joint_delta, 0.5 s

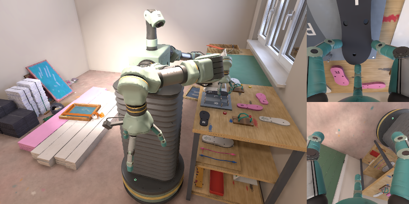R joints 111 22 72 112 32 112 -83, 165 -588 278, 0 0 -100, 0 100 0, 142, tips 0 -82 147, 71 41 147, -71 41 147. L joints 57 56 -57 104 -149 117 119, 487 343 57, 8 0 -100, -45 89 -4, 71, tips 0 40 146, 39 -23 147, -40 -23 147. Torso joints 326. Base. Camera 342 -974 709, -27 81 -52, 95 30 -3

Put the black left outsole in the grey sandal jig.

L490477482447505495478485t500495499i492505499m508505499 B500500500
